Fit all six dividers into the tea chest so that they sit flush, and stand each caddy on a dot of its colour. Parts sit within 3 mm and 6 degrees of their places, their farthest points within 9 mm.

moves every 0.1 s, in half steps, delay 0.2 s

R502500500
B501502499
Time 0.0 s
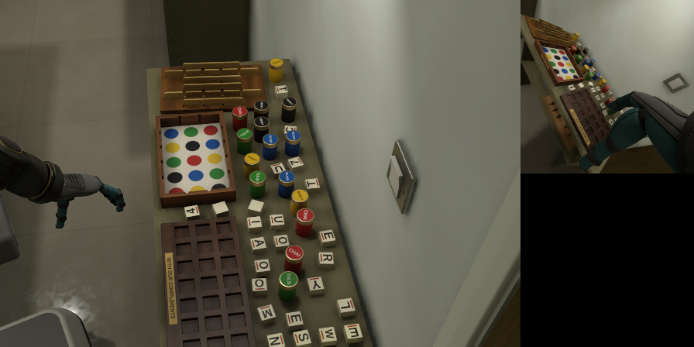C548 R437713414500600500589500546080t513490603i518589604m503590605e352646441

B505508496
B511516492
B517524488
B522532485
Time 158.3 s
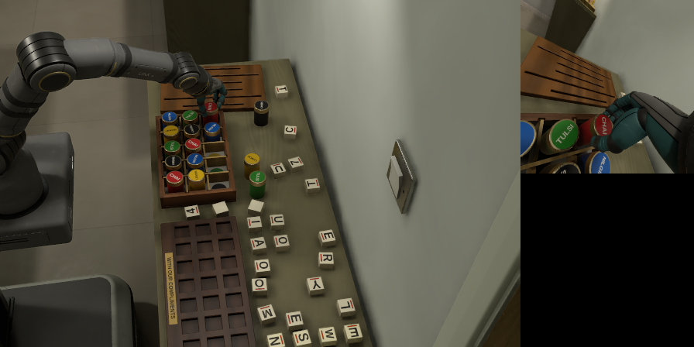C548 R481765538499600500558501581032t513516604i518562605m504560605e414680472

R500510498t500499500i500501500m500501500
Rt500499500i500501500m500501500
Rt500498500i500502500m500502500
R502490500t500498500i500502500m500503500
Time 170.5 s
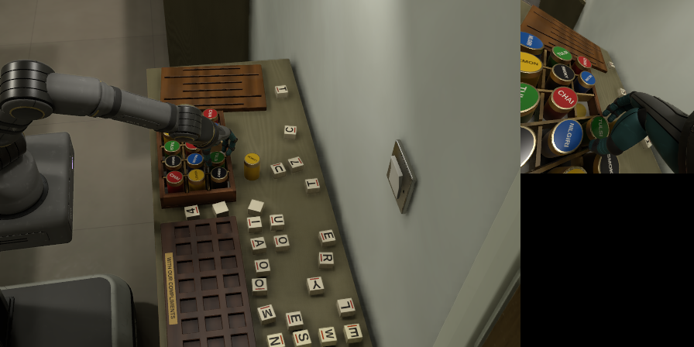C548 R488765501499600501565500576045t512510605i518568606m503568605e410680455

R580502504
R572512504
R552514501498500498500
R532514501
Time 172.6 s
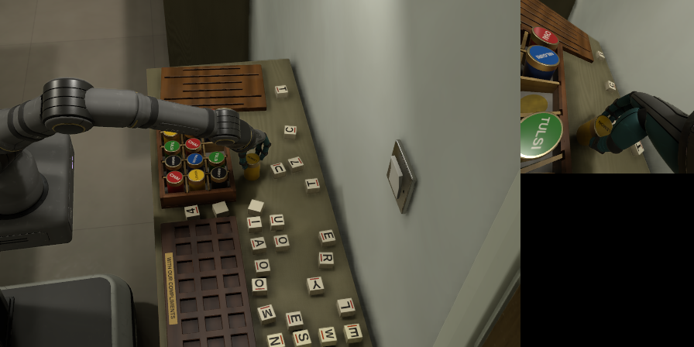C548 R507771502500600500566500575035t513514605i518562606m503560605e424692458

R486434508m501496499
R466420517i499491498
R443418529
R423436536i499491498
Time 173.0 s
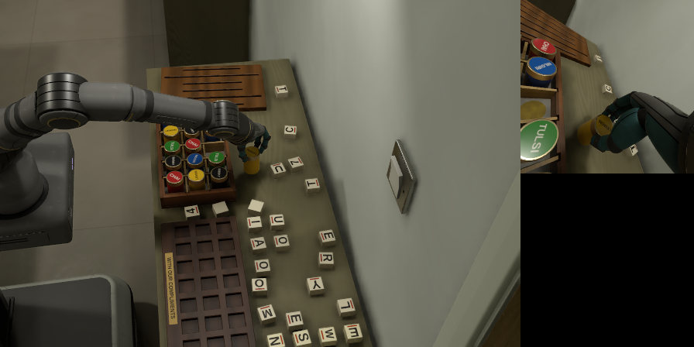C548 R505762503500600500566500575032t513517605i518562606m503561605e419686459

R417460540
R425492536
R439512531
R460526521
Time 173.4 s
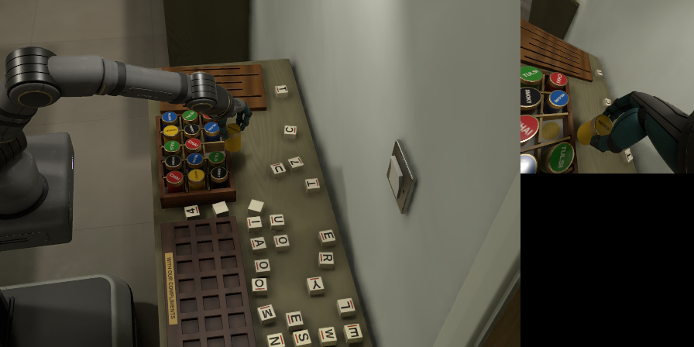C548 R493752508501600500566499575032t513516605i518562605m504561605e409678461

R476528511
R490524504
R498516500
hold
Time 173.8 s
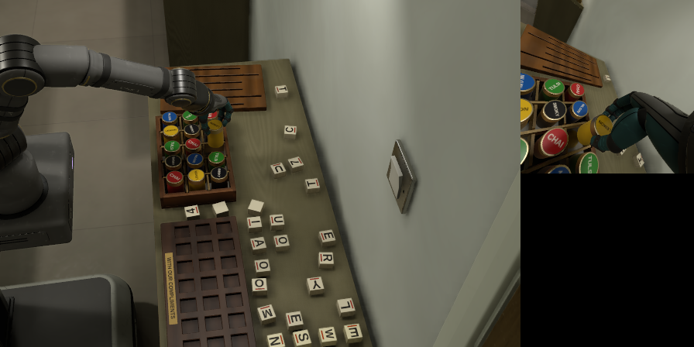C548 R484755513500600500566500575032t513516605i518562605m504561605e404674463

hold
hold
R500516500
R502534500500500502500
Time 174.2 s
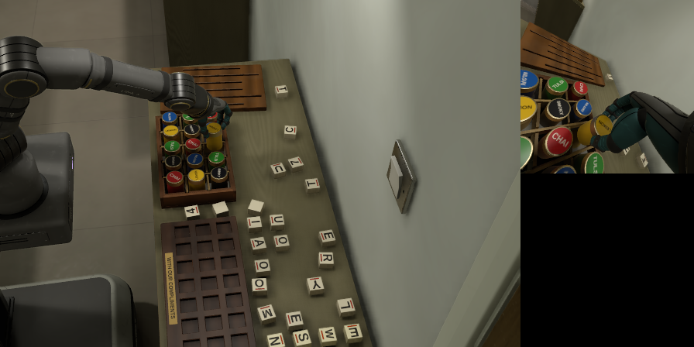C548 R484757513500600500566500575032t513516605i518562605m504561605e405675463

R502546500
R502546500500500502500
R500540498
R500532498t501509498i500494499m500497499
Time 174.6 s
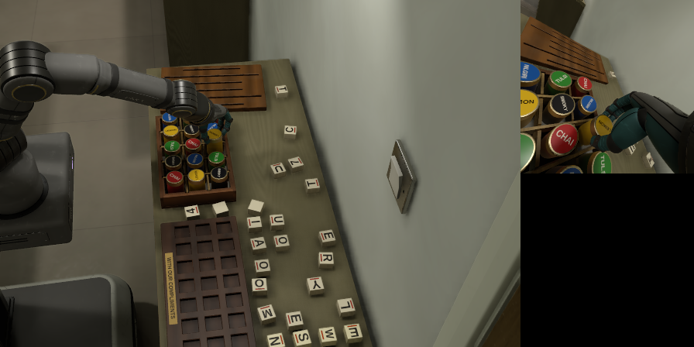C548 R484764513499600500566500575032t513516605i518562605m504561605e408677462

R502520500t500503500i500498500m500499500
Rt500499500i500501500m500501500
Rt500499500i500501500m500502500
R500500498t500499500i500502500m500502500
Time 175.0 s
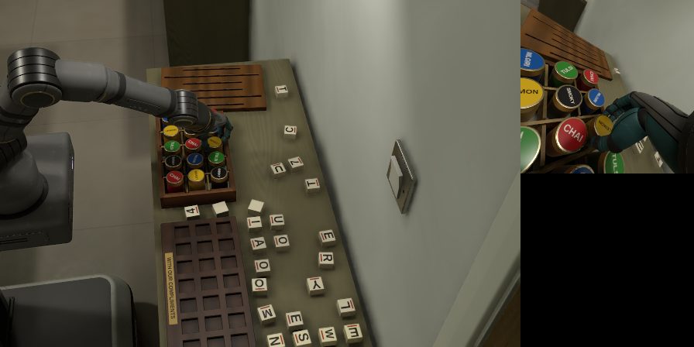C548 R484769513499600500566501575033t513515605i518562605m504561605e411679461

R500492498t500498500i500503500m500503500
R500482498t500494500i500506500m500505500
R500462500t500495500i500504500
R500446500t500499500i500501500m500502500
R496428496t500495500i500505500m500506500
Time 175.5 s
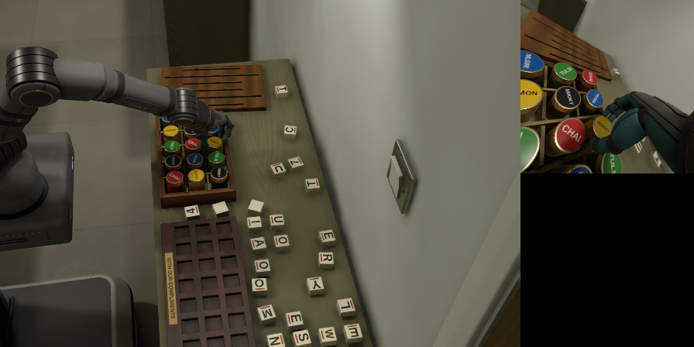C548 R484767513499600500566501575043t512511605i518567605m504566605e411679461

R490418488t500490500i500511500m500511500
R483412478t500489500i500512500m500512500
R475414467
R469422463
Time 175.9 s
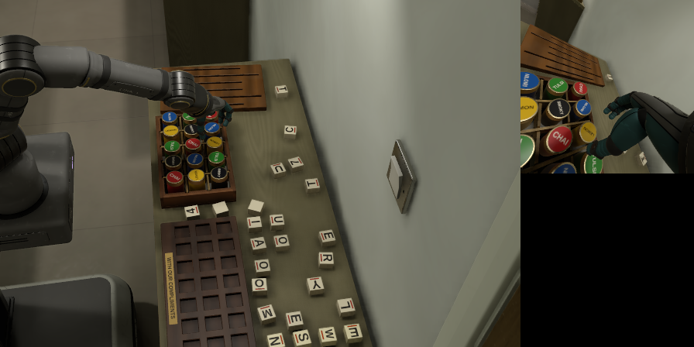C548 R483754512499600500566501575059t512504605i518575606m503575605e404674463

R467432463
R475450471
R482466480
R492484490
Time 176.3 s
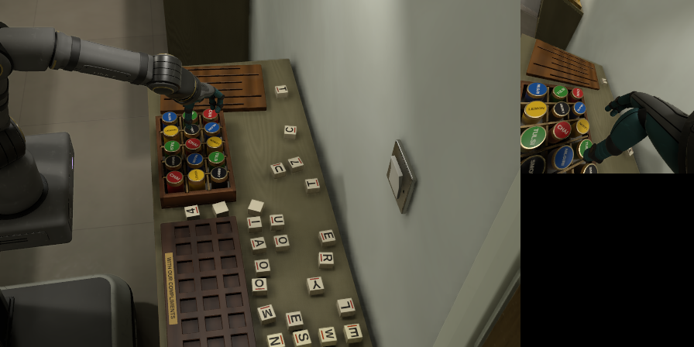C548 R477740505499600500566500575069t512498605i518580605m503580605e391669467

hold
hold
hold
hold
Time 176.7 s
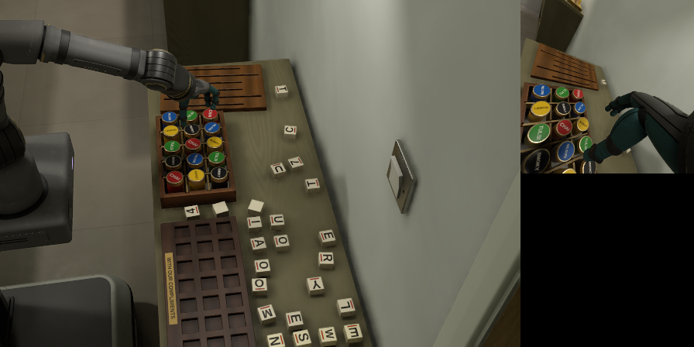C548 R476737504499600500566501575069t512498605i518580605m503580605e387668470

hold
hold
hold
hold
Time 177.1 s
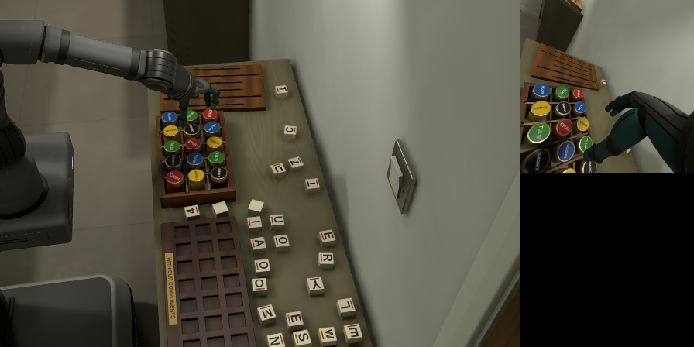C548 R476737504499600500566501575069t512498605i518580605m503580605e387668470

hold
hold
hold
hold
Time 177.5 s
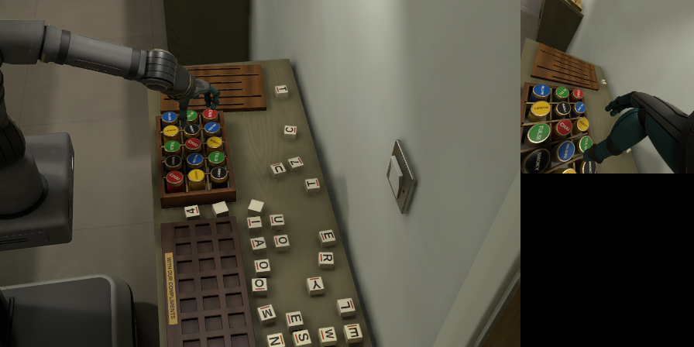C548 R476737504499600500566501575069t512498605i518580605m503580605e387668470

done
